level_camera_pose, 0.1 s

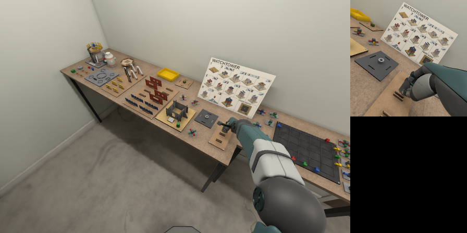R 295 670 459, -19 98 11, 53 0 85, 0, tips 15 41 124, 23 55 125, 7 55 125. Base. Head 91 50. Camera 732, 0 77 64, 100 0 0
R574667365481598511553500585000t500500500i500500500m500500500 B500500500 E500500

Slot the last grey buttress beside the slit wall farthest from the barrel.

R573664363484599505548503588000t502516493i498492497m499491496 E499500
